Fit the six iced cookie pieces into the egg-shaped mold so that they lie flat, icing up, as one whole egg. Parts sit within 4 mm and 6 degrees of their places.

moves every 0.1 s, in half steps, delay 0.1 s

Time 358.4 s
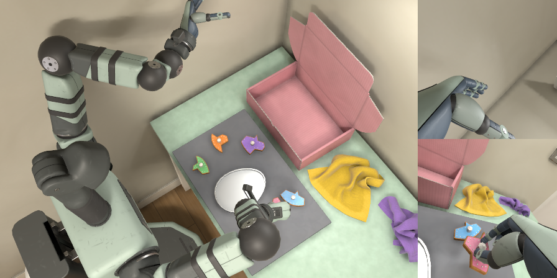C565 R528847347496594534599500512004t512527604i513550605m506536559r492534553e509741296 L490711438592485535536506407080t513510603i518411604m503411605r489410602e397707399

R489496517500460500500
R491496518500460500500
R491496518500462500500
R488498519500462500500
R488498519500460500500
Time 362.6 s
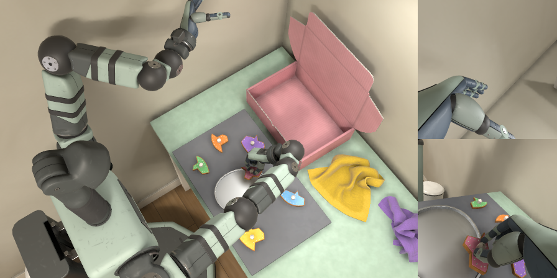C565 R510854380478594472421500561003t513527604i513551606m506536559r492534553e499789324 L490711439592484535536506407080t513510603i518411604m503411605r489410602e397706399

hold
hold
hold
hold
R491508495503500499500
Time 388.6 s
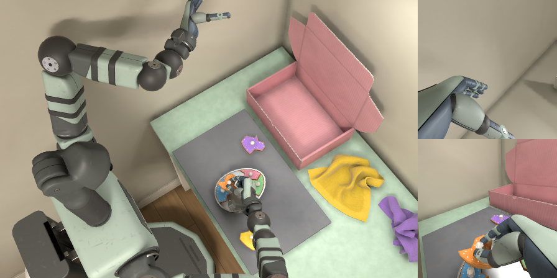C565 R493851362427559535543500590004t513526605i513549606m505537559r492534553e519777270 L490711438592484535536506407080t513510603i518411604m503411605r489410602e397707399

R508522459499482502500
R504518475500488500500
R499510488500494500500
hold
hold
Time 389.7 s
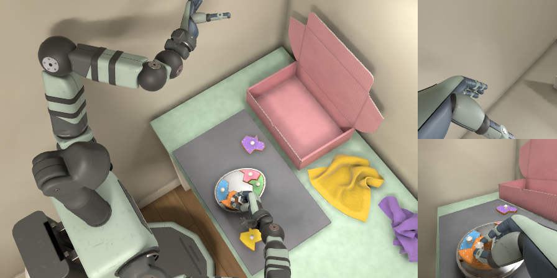C565 R495856354423558525531500595004t513526604i513549606m505537559r492534552e519778270 L490711438592485535536506407080t513510603i518411604m503411605r489410602e397707399

hold
R497506501499498502500
R497516501
R497520501499498502500
R498520499
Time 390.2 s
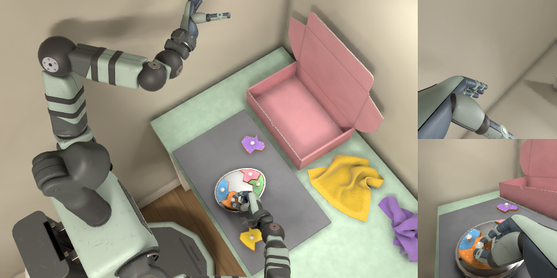C565 R495858354422558524530501595004t513526604i513549606m505537559r492534552e519779271 L490711438592485535536506407080t513510603i518411604m503411605r489410602e397707399

R498516499
R498512499
R496510498
R495512497t500502500
R495510497500502500500t500501500i500499500
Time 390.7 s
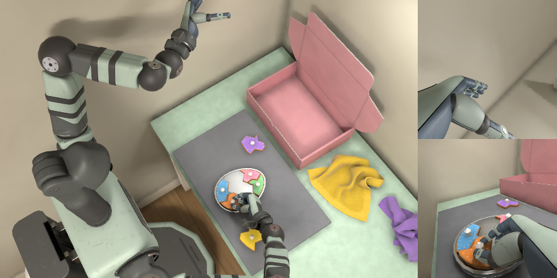C565 R494863354422557524530501595004t513526604i513549606m505537559r492534552e519783272 L490711438592485535536506407080t513510603i518411604m503411605r489410602e397707399

Rt500499500i500501500
R497502496
R496502498t500499500i500501500
Rt500499500i500502500
R498500499t500497500i499504500
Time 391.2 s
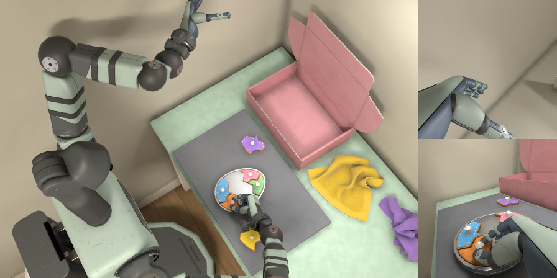C565 R494864354422557525531501595006t513525604i513551606m505537559r492534552e518784272 L490711438592485535536506407080t513510603i518411604m503411605r489410602e397707399

Rt500497500i499504500
Rt500498500i499505500m500500502r500500502
R498496499t500501500i500502500
R498486499t500499500i500503500r500500502
R502472496500498500500m500500502
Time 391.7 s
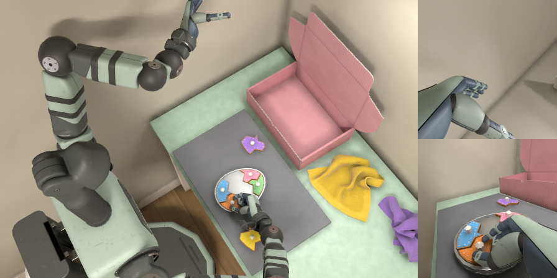C565 R494863354422557524531501595011t512523604i513555606m505537561r492534554e518784272 L490711438592485535536506407080t513510603i518411604m503411605r489410602e397707399

R509452491500492500500r500500501
R522438484501486498500
R541436469500476496500
R556446457500468496500
R565462452500462496500
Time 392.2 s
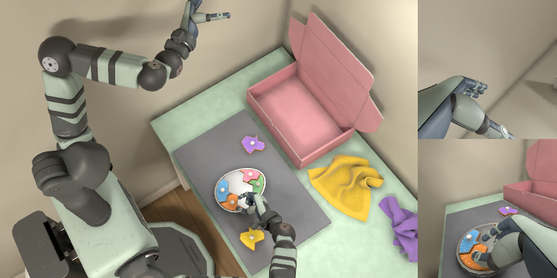C565 R503849347420559512515500599013t512521604i513557606m505537562r492534555e519772269 L490711438592484535536506407080t513510603i518411604m503411605r489410602e397707399

R563480451499462497500
R561492450500462496500
R557504450500462496500
R550510456500466496500
R538516461499472497500
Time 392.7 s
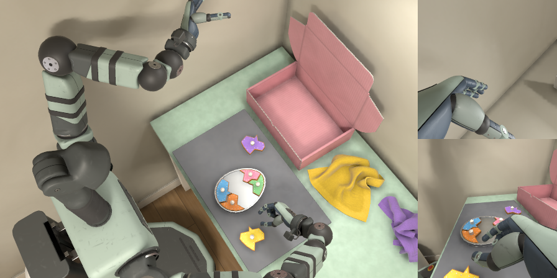C565 R519848334423562485482501598013t512521604i513557606m505537562r492534555e519775276 L490711438592485535536506407080t513510603i518411604m503411605r489410602e397707399

R520520470501480498500
R505520482501486498500
R497512492
hold
hold
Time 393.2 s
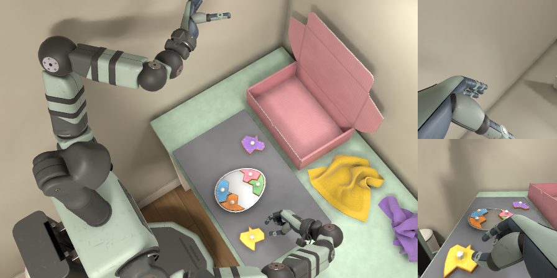C565 R522851329426563477471501596013t512521604i513557606m505537562r492534555e519780280 L490711438592485535536506407080t513510603i518411604m503411605r489410602e397707399

R496498498
hold
R496500498
R486508497
R472518493
R463528490
R459534488
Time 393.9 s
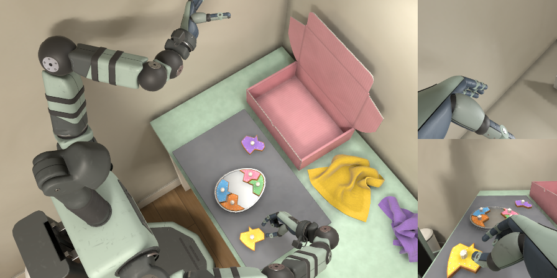C565 R519854328426563477471501596013t512521604i513557606m505537562r492534555e519780279 L490711438592485535536506407080t513510603i518411604m503411605r489410602e397707399

R459534488
R463532488t500502500i500497500
R472526493t500505500i500494500
R480518494t500505500i500494500
R487510495t500505500i500493500
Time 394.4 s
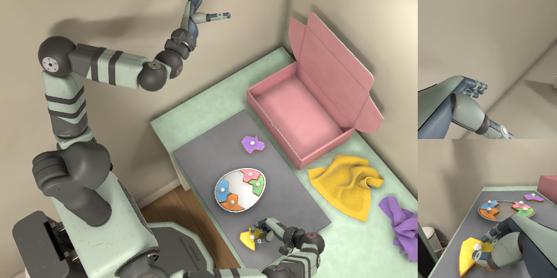C565 R510863326426563477471501596007t512525604i513553606m505537562r492534555e519781279 L490711438592485535536506407080t513510603i518411604m503411605r489410602e397707399

R492504498t500504500i501493500
R496500500t500504500
Rt501503499i501496498m500500499
R496500498t500503499m500500498r500500499
Rr500500498
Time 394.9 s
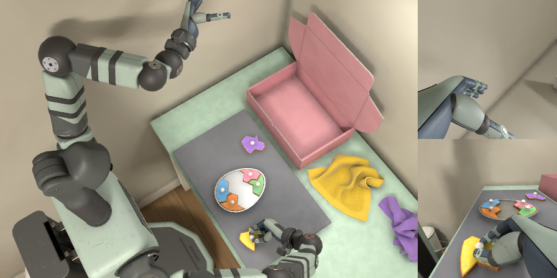C565 R509864325426563477471501596004t513526605i513549606m505537562r492534555e519782279 L490711438592485535536506407080t513510603i518411604m503411605r489410602e397707399

Ri500497499m500500498
hold
R499492502500502500500
R499480502
R502464510500508500500
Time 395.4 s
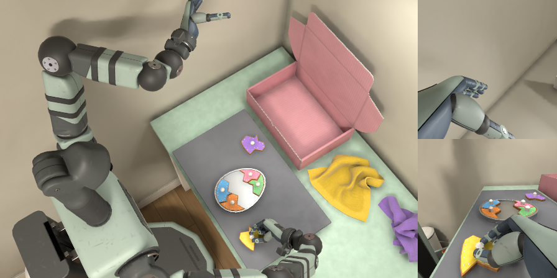C565 R509863326425563478472501596004t513526605i513550606m505537560r492534553e519781278 L490711438592485535536506407080t513510603i518411604m503411605r489410602e397707399

R505454521500518500500
R508452529500528500500
R510460534500534500500
R508468538500538500500e499484462
R505476539500538500500
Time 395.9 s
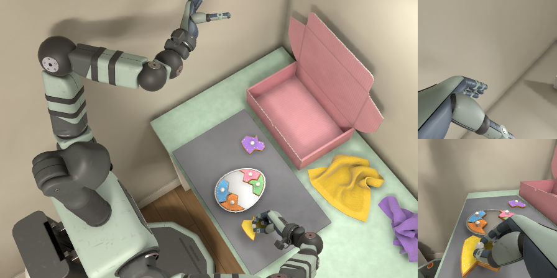C565 R512852334422563497497501600004t512526605i513550606m505537560r492534553e519772270 L490711438592485535536506407080t513510603i518411604m503411605r489410602e397707399

R503482538500538500500
R501484537502540501500
R500488536502540501500
R496490534500538500500
R494492533501538498500
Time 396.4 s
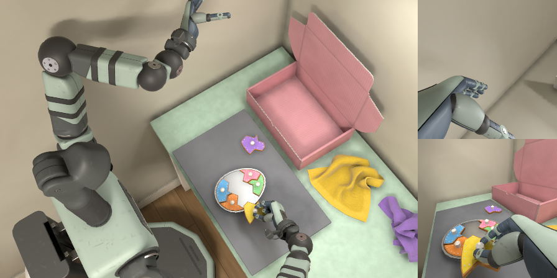C565 R512849345426563524532501595004t512526605i513550606m505537560r492534553e518771263 L490711438592484535536506407080t513510603i518411604m503411605r489410602e397707399

R494494533501540498500
R491496531500540500500
R490496529500540500500
R487498529500540500500
R487498529500540500500
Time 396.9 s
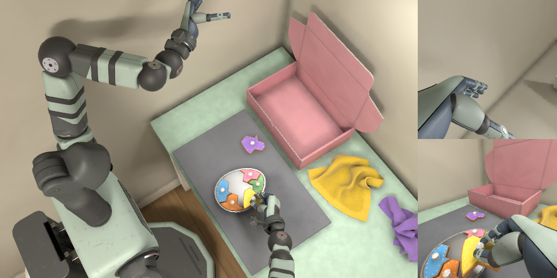C565 R511848354440563549564500577004t512526605i513550606m505537560r492534553e518771259 L490711438592485535536506407080t513510603i518411604m503411605r489410602e397707399

R485500528500538500500e500520504
R484502528500538500500
R482502527501540498500
R480502526501540498500
R478504525500540500500
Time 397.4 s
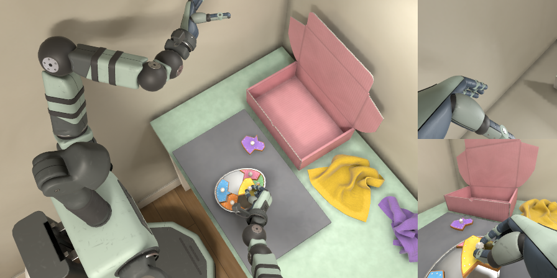C565 R508849361458563566585500553004t512526605i513550606m505537560r492534553e518776261 L490711438592485535536506407080t513510603i518411604m503411605r489410602e397707399

R477506524500540500500
R477508524500540500500
R475508523501540498500
R470510523501540498500
R469512522498540499500
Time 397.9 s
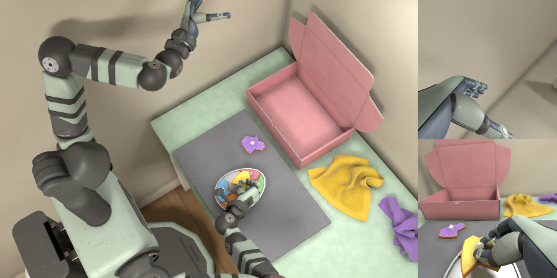C565 R503850368485562577598500520004t512526605i513550606m505537560r492534553e518785274 L490711438592485535536506407080t513510603i518411604m503411605r489410602e397707399

R469514518498536499500
R471514512500532500500
R477514511500526500500
R482514504500520500500
R489512499
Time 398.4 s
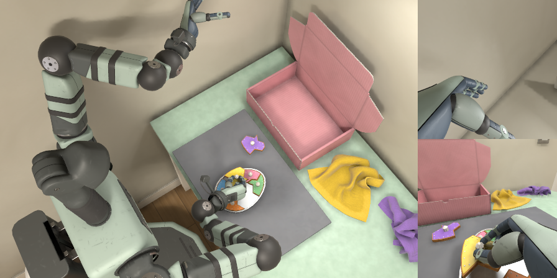C565 R496855373508563577600500490004t512526605i513550606m505537560r492534553e512791302 L490711439592485535536506407080t513510603i518411604m503411605r489410602e397707399

R495504497501504498500
hold
hold
hold
hold
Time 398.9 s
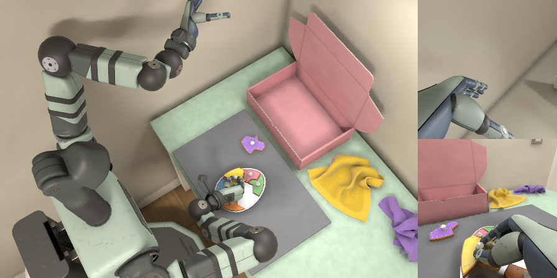C565 R496855373509563577599499488004t512526605i513550606m505537560r492534553e511791304 L490711439592485535536506407080t513510603i518411604m503411605r489410602e397707399

hold
R497498496
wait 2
R496508498500500504500
R496516498503500508500
R500522496
